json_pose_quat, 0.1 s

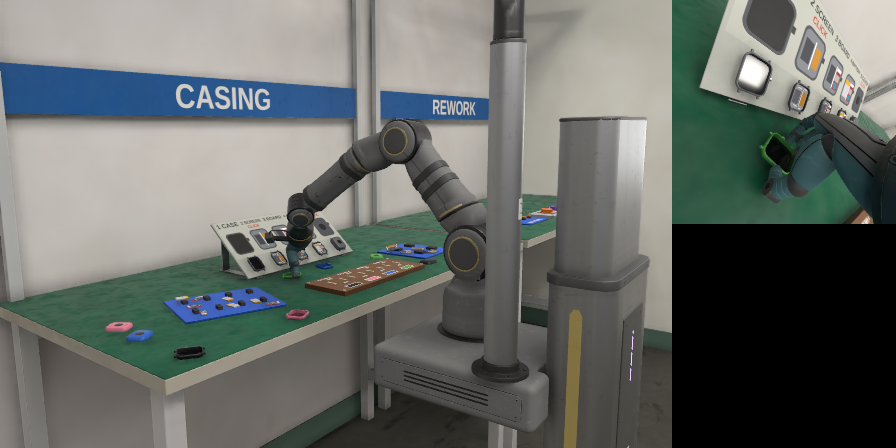R 586 -33 1, 0 0 -100, 76 -64 0, 21, tips 13 15 90, 14 62 91, 5 37 57. Base. Camera -432 1001 364, 64 -76 -15, -77 -64 -2
{"arm": {"position": [0.586, -0.033, 0.001], "rotation": [0.002, 0.907, 0.422, -0.001], "gripper": 0.021, "thumb": [0.013, 0.015, 0.090], "index": [0.014, 0.062, 0.091], "middle": [0.005, 0.037, 0.057]}, "base": [0.000, 0.000, 0.000]}

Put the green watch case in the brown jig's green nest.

{"arm": {"position": [0.581, -0.040, 0.021], "rotation": [-0.002, 0.911, 0.412, -0.002], "gripper": 0.019, "thumb": [0.013, 0.017, 0.090], "index": [0.014, 0.059, 0.091], "middle": [0.005, 0.037, 0.058]}}
